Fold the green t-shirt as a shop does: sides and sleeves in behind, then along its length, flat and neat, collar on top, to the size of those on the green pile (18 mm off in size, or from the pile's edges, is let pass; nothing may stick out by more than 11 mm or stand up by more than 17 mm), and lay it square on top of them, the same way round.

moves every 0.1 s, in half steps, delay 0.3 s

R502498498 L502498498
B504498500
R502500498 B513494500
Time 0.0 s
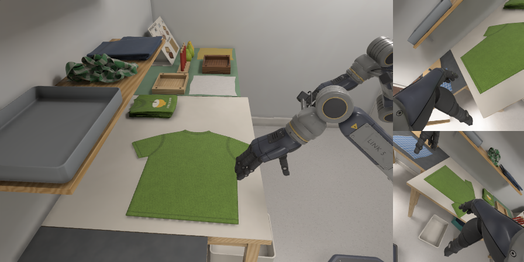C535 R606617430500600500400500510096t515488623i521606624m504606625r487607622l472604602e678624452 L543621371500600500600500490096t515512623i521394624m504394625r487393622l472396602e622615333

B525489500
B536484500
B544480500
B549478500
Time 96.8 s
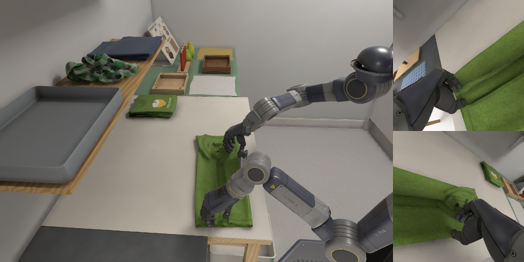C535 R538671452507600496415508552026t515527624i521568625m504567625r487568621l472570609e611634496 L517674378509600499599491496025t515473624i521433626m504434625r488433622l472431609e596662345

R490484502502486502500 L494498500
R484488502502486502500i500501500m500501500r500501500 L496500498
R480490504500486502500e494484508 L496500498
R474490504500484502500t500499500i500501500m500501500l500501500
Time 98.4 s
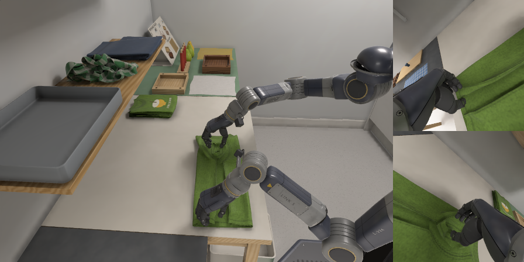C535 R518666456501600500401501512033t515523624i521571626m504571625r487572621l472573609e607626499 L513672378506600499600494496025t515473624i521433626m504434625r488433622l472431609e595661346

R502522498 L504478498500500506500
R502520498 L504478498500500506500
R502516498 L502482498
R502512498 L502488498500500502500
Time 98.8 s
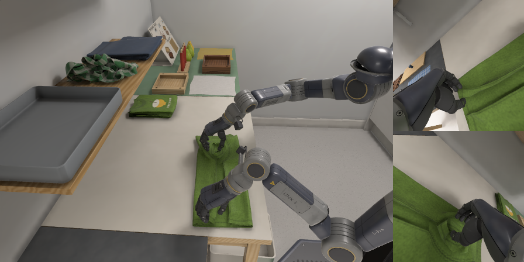C535 R517670456501600500400501510033t515523624i521571626m504571625r487572621l472573609e608628499 L513668378502600500600498496025t515473624i521433626m504434625r488433622l472431609e594661346

hold
hold
hold
Rt500502500i500499500r500495500l500496500 L498500500500500498500
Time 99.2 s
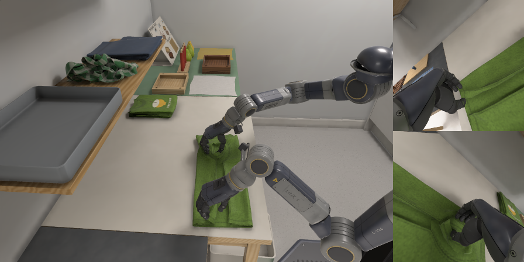C535 R517674456501600500400501510033t515523624i521571625m504571625r487572621l472573609e609630498 L513665378500600500600500496025t515473624i521433626m504434625r488433622l472431609e594661346

R504500498t501507499i500496499m500498499r500493500l500494500 L494500502500500496500
R506500498t502515497i500492498m500496499 L492500502500500494500
R506498500500500502500t502523493i500487497m501493498 L492502502500500494500
R506498500t503526490i500486496m501492498r500498500l500498500 L494504502500500496500
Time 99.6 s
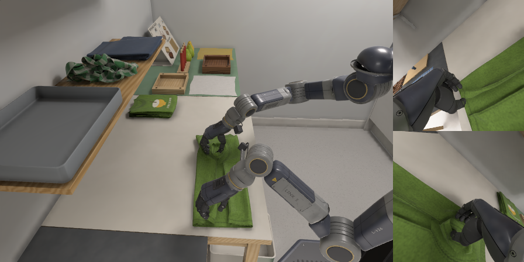C535 R517674456500600500400500510031t515524624i521570625m504571625r487569621l472571609e609630498 L513665378501600499600499496025t515473624i521433626m504434625r488433622l472431609e593661346

R506498498t502519492i500488497m500492498r500497500l500497500 L496506500500500496500
R506498496t501511496r500496500l500496500 L494504500500500494500
R506498496t501508497i499491498m500496500l501496500 L494506500500500494500
R508500498t501508497m500496500r500496500l501496500 L496508500500500494500
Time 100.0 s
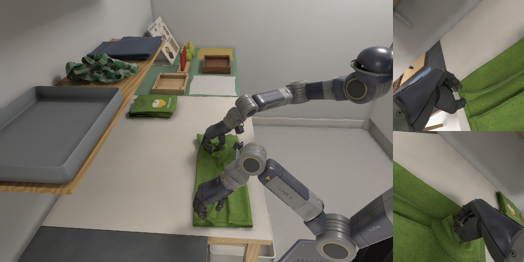C535 R518674456500600500400500510001t517545619i521560623m505563623r487564621l472566609e610631498 L511666379505600499600495496025t515473624i521433626m504434625r488433622l472431609e591659347

R508500498t501510496i499489497m500495500l500497500 L496508500
R508498498t501511496m500495499r500497500l500497500 L498506498500500496500
R508498498t502516493i500486495m500494498r500497500l500497500e500494504 L498510498
R508498498t502520490i499483493m501493497 L498512498502500498500
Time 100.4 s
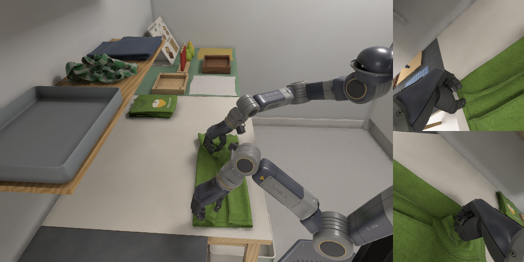C535 R519674456500600500400500510000t517545620i521560624m504560624r487559622l473561609e611631498 L510668379510600499599490496025t515473624i521433626m504434625r488433622l472431609e589657348

R508496498t503523488i499481493m501492497r500498500l500498500 L498514498502500498500
R508496498t503524486i499479492m501492497r500498500 L498516498500500496500
R508498498t503525485i499478491l500498500 L500516500
Rt503525485i497478490m500492497r500498500l500498500 L500508500
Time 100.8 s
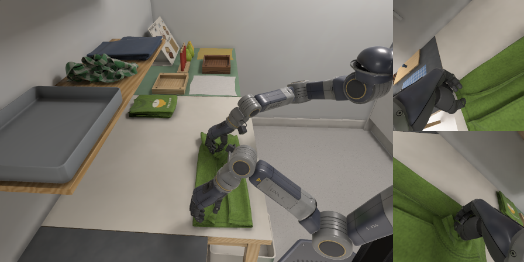C535 R521674456500600500400500510000t517546620i521560625m504557623r487556622l472558609e612630499 L509670379512599500599488496025t515473624i521433626m504434625r488433622l472431609e588657348

Ri498477490r500498500l500498500 L502504498
L502500498
Rt504525485l500499500
R502498498i500476490m501492497r500499500
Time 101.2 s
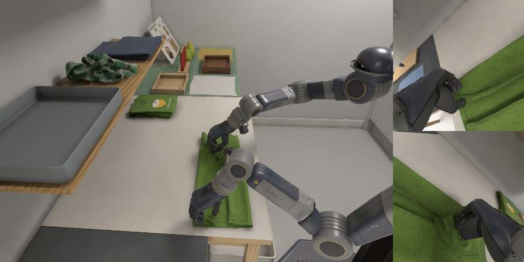C535 R522673456500600500400500510000t515548620i519560625m504555623r487554622l472556609e613631499 L508673379514599499599486496025t515473624i521433626m504434625r488433622l472431609e588657348

hold
Rl500499500
Rt504526485r500499500
hold
Ri501476489m500492496
R504498498500502500500t504527484m500491496 L504498498
R506496496500504500500i501475489l500499500 L506498498
R508494496500506500500r500499500 L510500498
R508492496500508500500 L512500496
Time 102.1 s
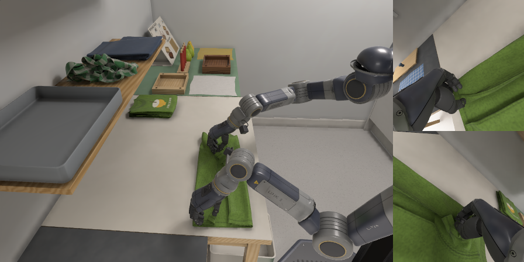C535 R522673456500600500400500510000t516548620i519560626m504555624r487552622l472554609e613631499 L509673379514599499599486496025t515473624i521433626m504434625r488433622l472431609e589657348

R510490496500510500500 L514498496
R512490496500510500500i500474489 L516498496
R514492494500510500500 L516498498
R514494496500510500500t504527484m501491496 L516498498
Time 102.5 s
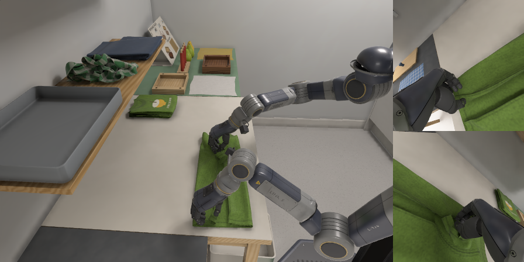C535 R523673455500600500401500514000t516548620i519560626m503555624r487551622l472553609e613631499 L510673379513599499599487496025t515473624i521433626m504434625r488433622l472431609e590658348

R514494494500512500500m501491496 L516498496
R512494494502512500500r500499500l500499500 L516500496500500498500
R512496494502510500500i498474488 L514500496
R514498494500510500500t504527483 L514498496
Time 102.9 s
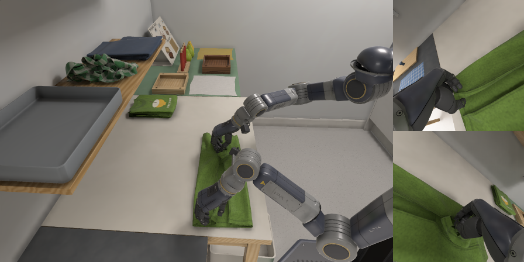C535 R526671455500600500402500522000t517549620i521559626m504554624r487551622l472553609e613632498 L513673379513599499599486496025t515473624i521433626m504434625r488433622l472431609e591659347

R516500494500512500500m501491495 L516496498
R516500496500512500500 L516498498
R516500494500512500500 L516498498
R514500494500512500500e494500498 L516498496
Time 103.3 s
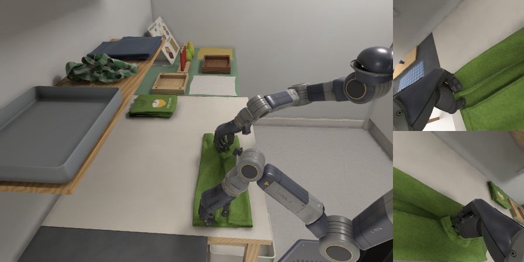C535 R528671454500600500405500530000t517549621i521560627m504554624r487550622l472552609e613633497 L516673378514599499599486496025t515473624i521433626m504434625r488433622l472431609e593660347

R514502494500510498500 L514498498
R512500496502508498500 L510498498
R510500494500506500500 L508498498
R508502496500504500500 L508498498
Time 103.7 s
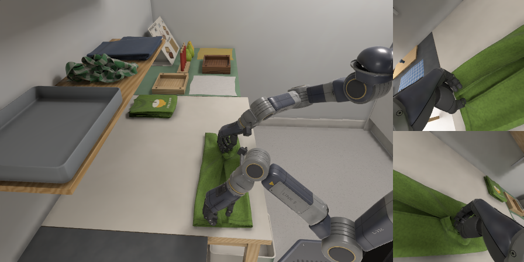C535 R531671453499600500408500539000t517549621i521560627m504554624r487550622l472552609e612635497 L519673378514599499599486496025t515473624i521433626m504434625r488433622l472431609e595661346

hold
R502498498
hold
hold
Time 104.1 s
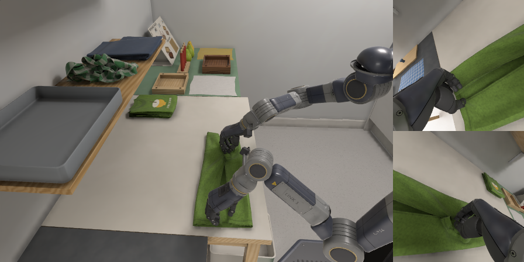C535 R533671452500600500410500543000t517549621i521560627m504554624r487550622l472552609e612635496 L521673378514599499599486496025t515473624i521433626m504434625r488433622l472431609e596662346

L502488498500500504500
R502500500t502521489i499478491m501493497r500502500l500502500 L502476498500500506500
R500500500t500502498i499490496m500501499r500508500l500506500 L502474498500500506500
R498498500t498489503i498498498m500504501r500508500l500509500 L502476498500500504500
R496494500500498502500t497481504i496505499m500510501r501508499l500511500 L502480498502500504500
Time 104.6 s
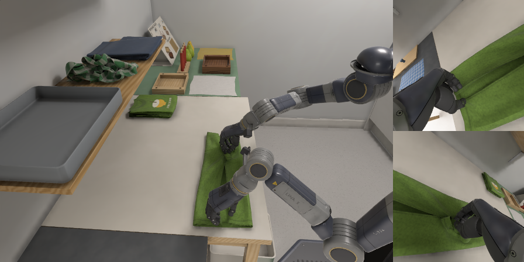C535 R533671452500600500410500543000t517549621i521560627m504554624r487550622l472552609e612635496 L521672378513599499599487496025t515473624i521433626m504434625r488433622l472431609e596662346

R496490500500494502500i498503499m500506501r500505500l500506500 L502484500502500506500
R496486500500492500500t499487501i499507500m500507500r500508500l501507500 L504488498500500506500
R496482500500492500500t500496500i500503500m500503500r500505501l501504500 L504490498500500506500
R494482502500492500500t500498500i500503500m500503500r500505500l500504500 L502490498500500504500
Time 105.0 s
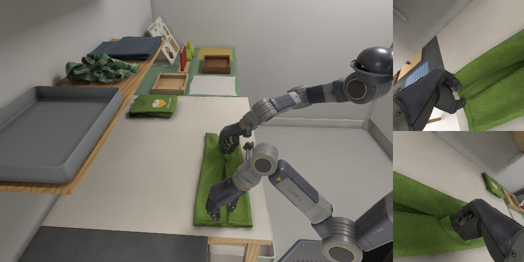C535 R532671453500600500410500543005t515539623i522559625m504559625r487558621l472561609e612635496 L521667378510600500599490496025t515473624i521433626m504434625r488433622l472431609e595661347

R494482500500490500500r500502500l500502500 L502490500500500504500
R494484500500490500500 L502492500500500504500
R494486500500492500500t500499500i500501500m500501500r500501500 L502492498
R494486500500492500500 L502492498500500502500
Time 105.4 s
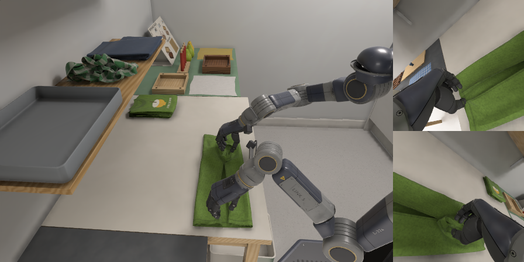C535 R531668453500600500407500537022t515528624i521565625m504565625r488565622l473567609e612633497 L521665378506600500600494496025t515473624i521433626m504434625r488433622l472431609e596662346

R492486500500492500500 L502492498500500504500
R492488500500492502500 L502494498
R492488500500490502500l500501500 L502494498502500502500
R492488500500490500500 L502492498502500502500
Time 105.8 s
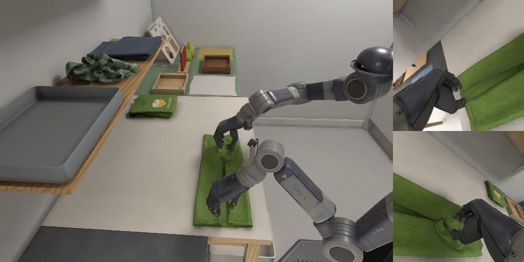C535 R529665453500600500405500530024t515527624i521566625m504566625r487567621l473568609e611631498 L521663378504600500600496496025t515473624i521433626m504434625r488433622l472431609e596662347

R492488500500492500500 L502494498500500504500
R492490500500492500500 L502496498
R492490500500492500500e494486504 L502496498500500502500
hold
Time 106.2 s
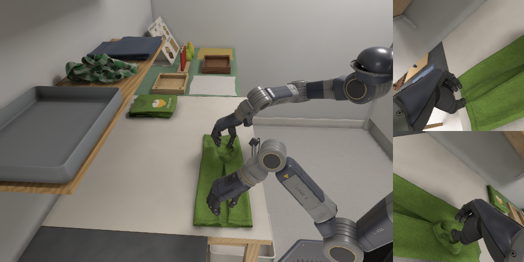C535 R527663454500600500403500524024t515527624i521566625m504566625r487567621l473569609e611630499 L521662378502600500600498496025t515473624i521433626m504434625r488433622l472431609e596662346

R500496498
hold
hold
R502498502
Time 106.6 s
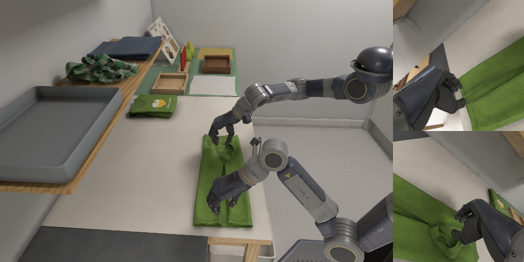C535 R525661454500600500402500519024t515527624i521566625m504566625r487567621l473569609e610627500 L521661378500600500600500496025t515473624i521433626m504434625r488433622l472431609e596662346

R502498506500498500500
R500500510
R500500514502498500500
R500498516502496500500
R500498518
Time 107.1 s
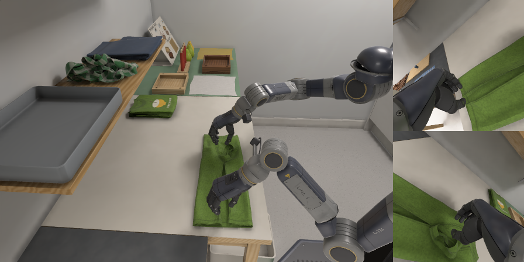C535 R525661455500600499402500518024t515527624i521566625m504566625r487567621l473569609e610627500 L521661378500600500600500496025t515473624i521433626m504434625r488433622l472431609e596662346

R502500520500496502500
R502502520500496500500
R500502518500496500500
R500500518500496500500
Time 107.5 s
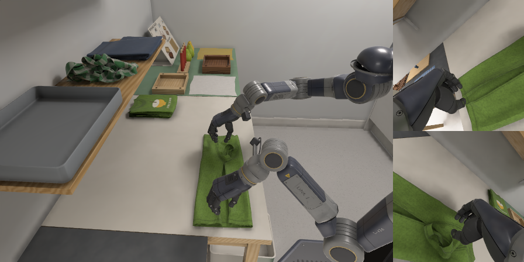C535 R525661460500600500401500515024t515527624i521566625m504566625r487567621l473569609e614627501 L521661378500600500600500496025t515473624i521433626m504434625r488433622l472431609e596662346

R500500516500496500500
R500502516
R502502516500496500500e510494506
R502502516500496500500e510492506
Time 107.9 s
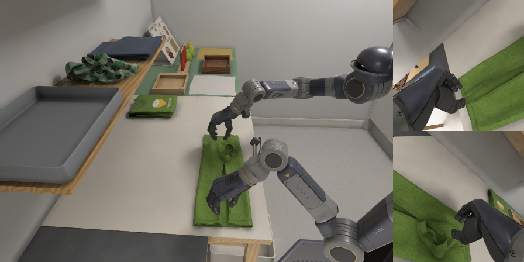C535 R524662463500600500401500513024t515527624i521566625m504566625r487567621l473569609e616627502 L521661378500600500600500496025t515473624i521433626m504434625r488433622l472431609e596662346

R500502516
R500504514
R500508516500498500500
R500510518
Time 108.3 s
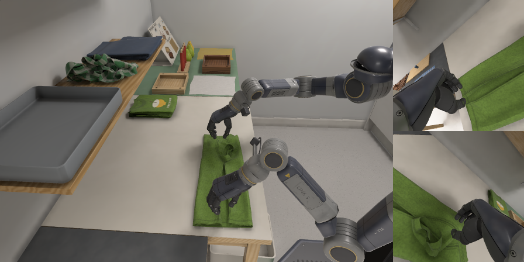C535 R524663467500600500401500510024t515527624i521566625m504566625r487567621l473569609e618626503 L521661378500600500600500496025t515473624i521433626m504434625r488433622l472431609e596662346

R502510516
R502512514
R502514510
R500514506
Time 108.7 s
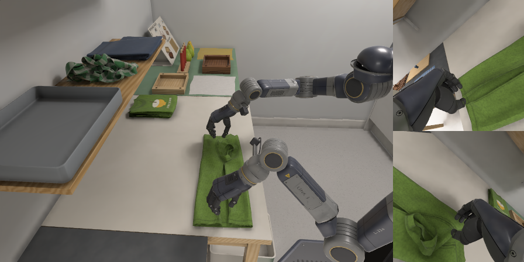C535 R524665471500600500400500509024t515527624i521566625m504566625r487567621l473569609e620627503 L521661378500600500600500496025t515473624i521433626m504434625r488433622l472431609e596662346

R500516500
R502520498
R502522498
R502520498
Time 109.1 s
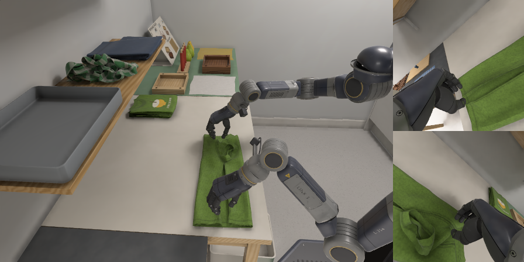C535 R524668474500600500400500509024t515527624i521566625m504566625r487567621l473569609e621629503 L521661378500600500600500496025t515473624i521433626m504434625r488433622l472431609e596662346

R502516498
R500510498
R496504500e492496502
R490500500e488492502
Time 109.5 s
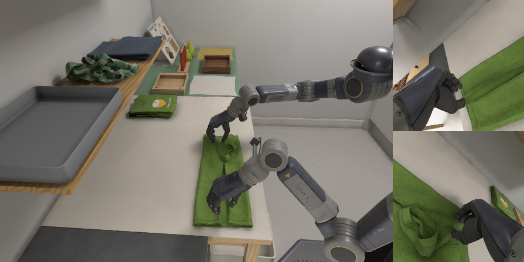C535 R524673474500600500400500509024t515527624i521566625m504566625r487567621l473569609e622631502 L521661378500600500600500496025t515473624i521433626m504434625r488433622l472431609e596662346

R484498502e482494500
R478498502e478494498
R478500504
R478498504
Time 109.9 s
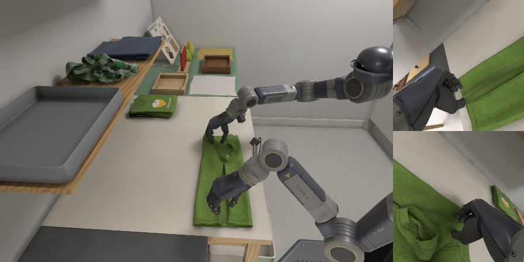C535 R522674474500600500400500509024t515527624i521566625m504566625r487567621l473569609e621631502 L521661378500600500600500496025t515473624i521433626m504434625r488433622l472431609e596662346

R480498504
R482496502
R482498502
R482498502
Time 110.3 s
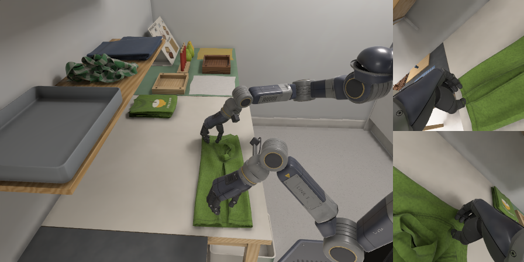C535 R516674475500600500400500509024t515527624i521566625m504566625r487567621l473569609e616630501 L521661378500600500600500496025t515473624i521433626m504434625r488433622l472431609e596662346

R486498504
R488498502
R490498502
R494498500
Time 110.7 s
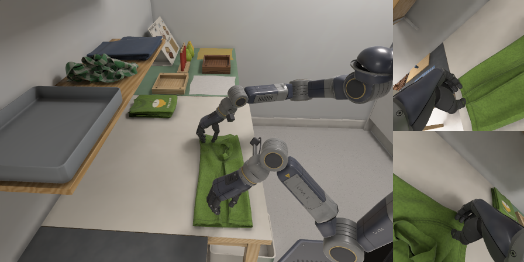C535 R513674476500600500400500509024t515527624i521566625m504566625r487567621l473569609e613629500 L521661378500600500600500496025t515473624i521433626m504434625r488433622l472431609e596662346

R498498500
hold
hold
hold
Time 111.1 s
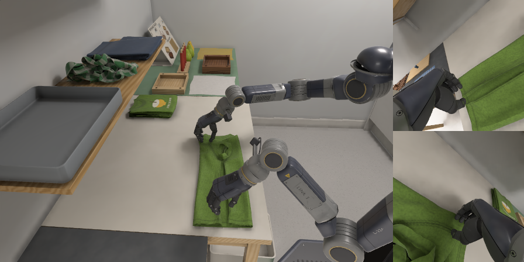C535 R511674477500600500400500509024t515527624i521566625m504566625r487567621l473569609e611629500 L521661378500600500600500496025t515473624i521433626m504434625r488433622l472431609e596662346

hold
R498498498
R494500500
R490500500
R490496500
R494488498
R498480496
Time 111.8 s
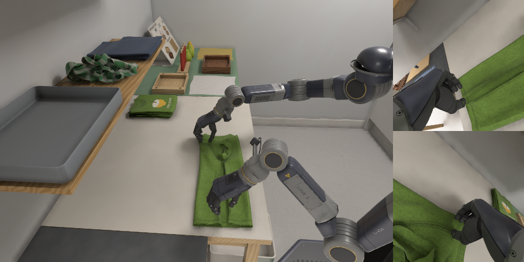C535 R510674477500600500400500509024t515527624i521566625m504566625r487567621l473569609e611628500 L521661378500600500600500496025t515473624i521433626m504434625r488433622l472431609e596662346

R500476492
R502476490e492484504
R502480488502502500500
R502488488
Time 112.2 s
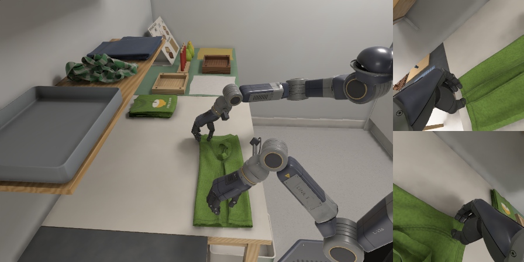C535 R508672477500600500400500509024t515527624i521566625m504566625r487567621l473569609e609627499 L521661378500600500600500496025t515473624i521433626m504434625r488433622l472431609e596662346

R502492484
R504492482
R504492478
R506494476
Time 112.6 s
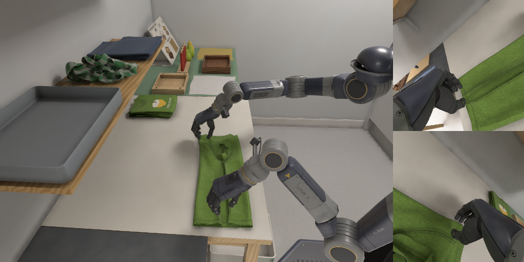C535 R508669475500600501401500510024t515527624i521566625m504566625r487567621l473569609e608625500 L521661378500600500600500496025t515473624i521433626m504434625r488433622l472431609e596662346

R506494474
R508496474
R508496472
R506496472
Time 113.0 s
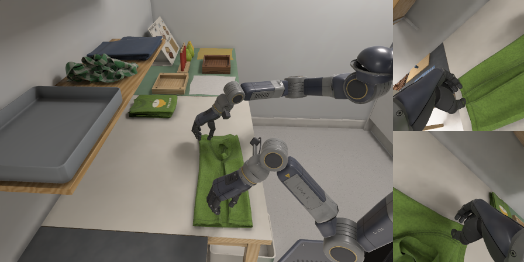C535 R508667471500600501401500510024t515527624i521566625m504566625r487567621l473569609e607625499 L521661378500600500600500496025t515473624i521433626m504434625r488433622l472431609e596662346

R506496474
R508496474e494498498
R506496472e492496498
R506498474
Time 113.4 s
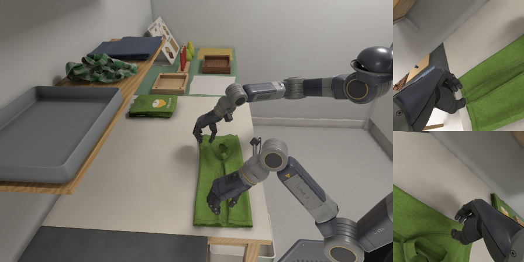C535 R510667465500600501401500510024t515527624i521566625m504566625r487567621l473569609e605626498 L521661378500600500600500496025t515473624i521433626m504434625r488433622l472431609e596662346

R506500474
R506500474
R506500474
R506500472
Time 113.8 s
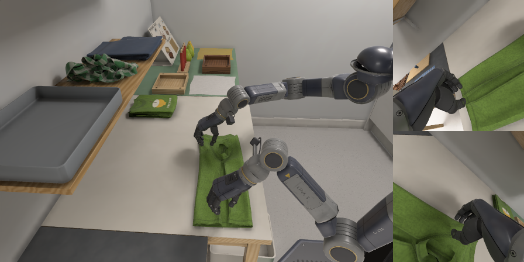C535 R511667460500600501401500510024t515527624i521566625m504566625r487567621l473569609e604626498 L521661378500600500600500496025t515473624i521433626m504434625r488433622l472431609e596662346

R506500472
R506500472
R506502472
R506502474e490500494
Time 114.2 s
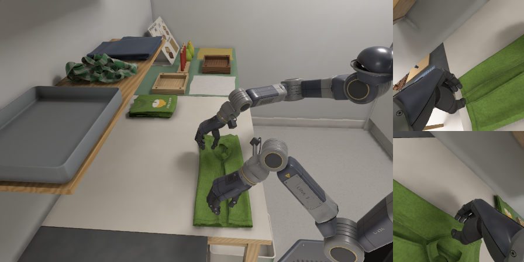C535 R512667454500600501401500510024t515527624i521566625m504566625r487567621l473569609e603627496 L521661378500600500600500496025t515473624i521433626m504434625r488433622l472431609e596662346

R506502476e492498496
R504502478e492500496
R504504480
R504504482
